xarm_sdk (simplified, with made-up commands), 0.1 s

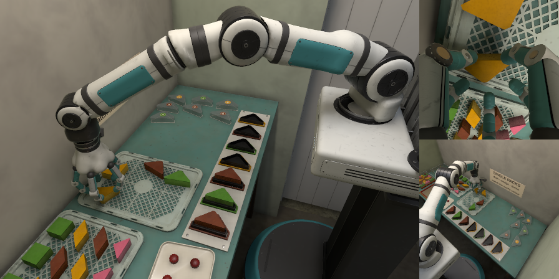R 703 315 54, -1 -1 -100, -87 50 1, 61, tips 0 -38 147, 36 -12 146, 22 31 147, -23 31 146, -36 -12 147. Base. Camera 234 736 662, 26 -74 -62, -94 -33 0
arm.set_servo_cartesian([702.7, 315.5, 54.3, 179.6, -0.8, -119.7])
arm.set_gripper_position(326)
arm.move_thumb(0.0, -38.2, 146.8)
arm.move_index(36.3, -11.8, 146.3)
arm.move_middle(22.5, 31.1, 146.9)
arm.move_ring(-22.6, 30.9, 146.5)
arm.move_little(-36.3, -11.9, 146.5)
base.move(0.0, 0.0, 0.0)

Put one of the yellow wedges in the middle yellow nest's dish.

arm.set_servo_cartesian([708.7, 319.1, 51.8, 180.2, 0.0, -119.9])
arm.set_gripper_position(327)
arm.move_thumb(0.0, -38.3, 146.8)
arm.move_index(36.4, -11.9, 146.2)
arm.move_middle(22.6, 31.1, 146.8)
arm.move_ring(-22.8, 31.0, 146.4)
arm.move_little(-36.4, -12.0, 146.4)
base.move(-0.1, -0.1, 0.0)
